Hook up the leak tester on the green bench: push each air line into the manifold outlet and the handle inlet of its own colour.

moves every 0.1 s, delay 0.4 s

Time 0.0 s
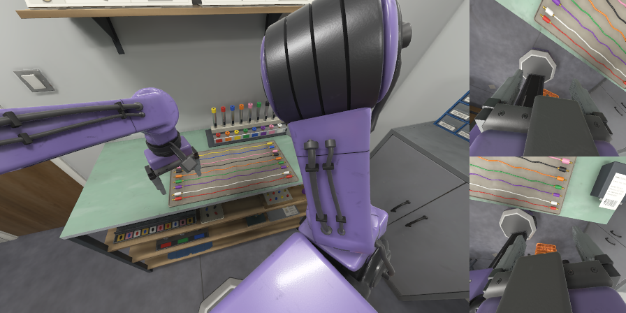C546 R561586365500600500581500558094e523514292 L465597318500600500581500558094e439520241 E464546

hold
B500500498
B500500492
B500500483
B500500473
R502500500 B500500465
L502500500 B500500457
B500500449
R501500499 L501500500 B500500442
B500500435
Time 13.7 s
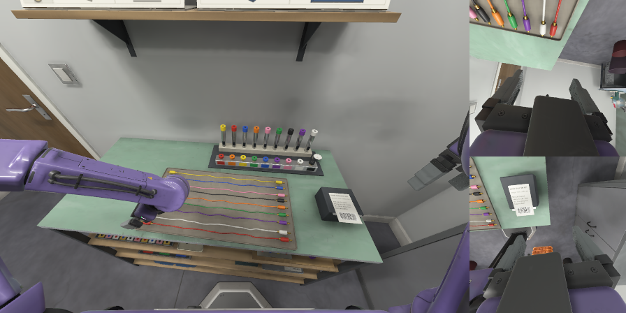C546 R627586307500600500600500500094e554514269 L422625310424564510487500401094e403536282 E500546

R497504499498500501500
R491512499494499503500
R483521497490498505500e504503507
R475531496485497507500e506504510
R467538492480497509500e508505512
R460544487474496510500e509508517
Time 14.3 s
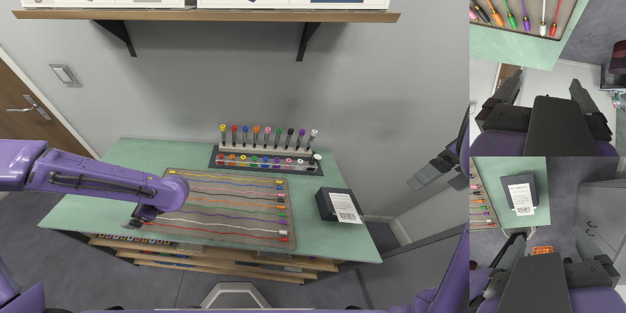C546 R626587307500600499600500500094e554515269 L422625310424565510487500401094e403536282 E500546

R455546481470494510500e510510519
R450546475466492509500e511512521
R448543470463489508500e512514522
R447539465460486506500e513516524
R449533462459482504500e514519525
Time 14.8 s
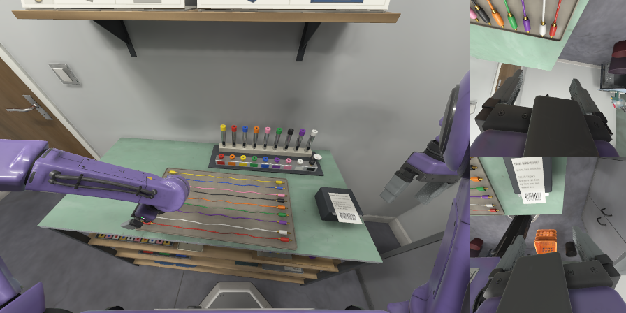C546 R614601304489595472599512503094e556517274 L422625310424565510487500401094e403536282 E500546

R452526461460478501500e514520525
R457519463463474499500e514521524
R462513468467470498500e514522523
R467510474472466497500e515523522
R471507482478463497500e515524520
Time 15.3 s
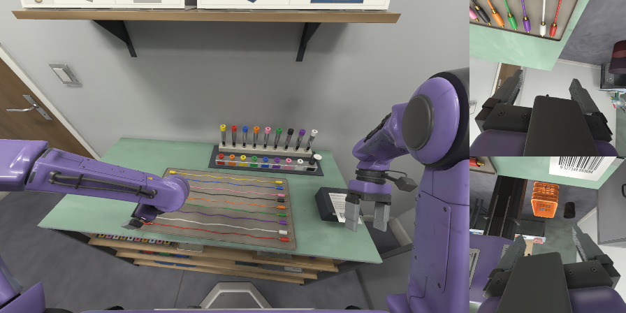C546 R592618290492564424596525511094e560523283 L422625310424565510487500401094e403536282 E500546

R473507490486461498500e515524519
R474506498493460499500e515523517
R473507506500461502500e514523515
R471507512506463504500e514522513
R469507517512466507500e514521511
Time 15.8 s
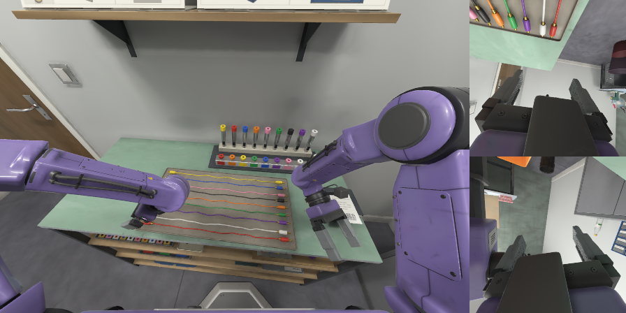C546 R577624278535526410585532542094e566532293 L422625310424565510487500401094e403536282 E500546

R467506520516470509500e514519510
R466504521519474511500e514518508
R466502521520479512500e513516507
R468500521520483513500e512515505
R471498519518487512500e510512504
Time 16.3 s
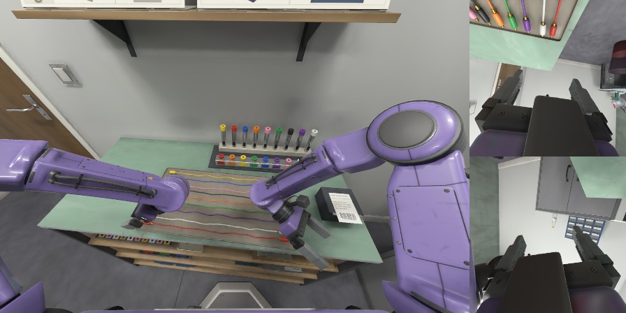C546 R564627283578533447544529585094e573543300 L422625310424565510487500401094e403536282 E500546

R474497517516490511500e509511504
R479496514513493510500e507507502
R484496510510495508500e506506502
R490497506507497505500e504504501
hold
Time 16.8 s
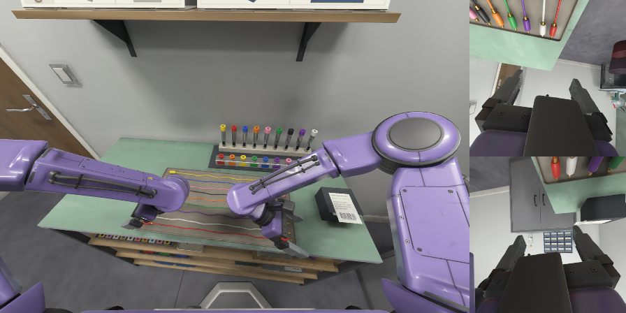C546 R552627291580555478519511598094e577548302 L422625310424565510487500401094e403536282 E500546

hold
R500500500
hold
hold
R500509501500500500460 L500509500500500500460
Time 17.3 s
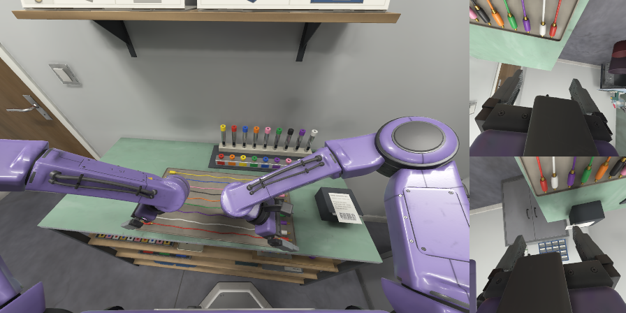C546 R546625294576564491513500599094e579551303 L422625310424565510487500401094e403536282 E500546

R500519501500500500460 L499519500500500500460e502513512
R501536502499500500460 L498535500500500501460e504523522
R501547503499500500461 L497546501500501501465
R501552503e498546512 L496552501
R502549503e498545509 L496549501
R502539501e502538506 L496539500
R503527500 L496527500
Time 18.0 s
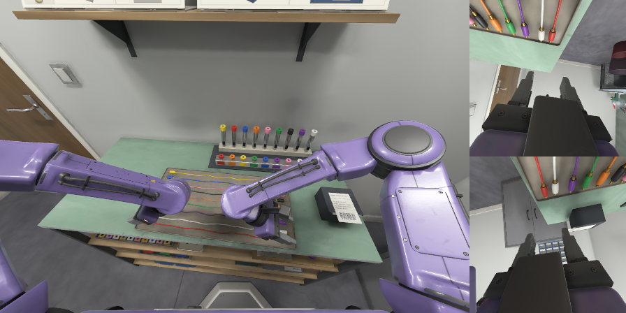C546 R546633295576564490513500599034e578559306 L422632310424564509488500401030e405542288 E500546

R503515500 L497515500
R502507500
L500502500
hold
hold
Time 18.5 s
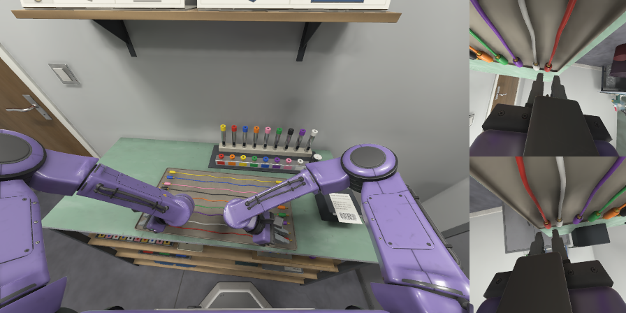C546 R547650295576564490513501599019e578574308 L420650310423564510487500401019e407553296 E500546

hold
hold
hold
hold
hold
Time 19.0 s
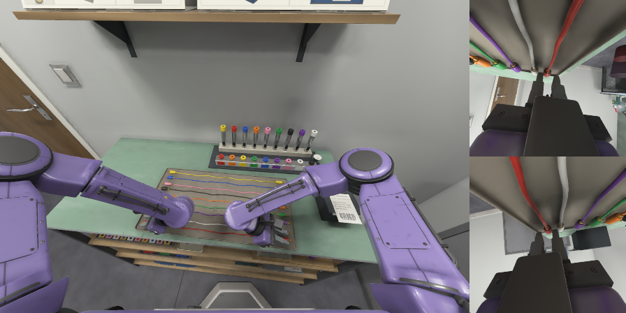C546 R548652296576564490513501599019e578574308 L420651310424564510487500401019e407553296 E500546

R500501500 L499501500
R501502500 L498502500500500499500
R501504500501499500500 L498504500
R502505500 L498505500
R500499500500500500500 L500499500
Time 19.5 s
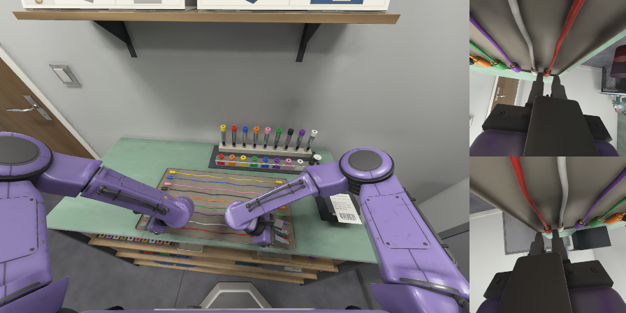C546 R548651296576564490513500599019e578574308 L420651310424564510487500401019e407553296 E500546

hold
hold
hold
hold
hold
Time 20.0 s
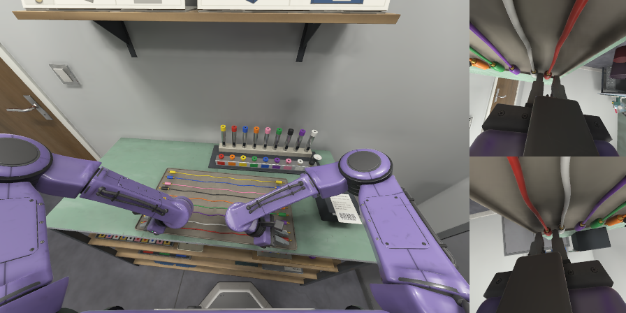C546 R548653296576564491512500599019e578575308 L419653310424565510487500401019e406554295 E500546

R500500500500500500481 L500500500500500500481
R500500500 L500500499
hold
hold
hold
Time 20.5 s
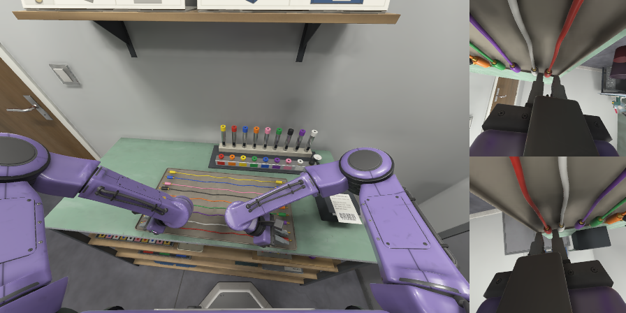C546 R548652296576564490512500599019e578574308 L419652310424565510487500401019e406553295 E500546

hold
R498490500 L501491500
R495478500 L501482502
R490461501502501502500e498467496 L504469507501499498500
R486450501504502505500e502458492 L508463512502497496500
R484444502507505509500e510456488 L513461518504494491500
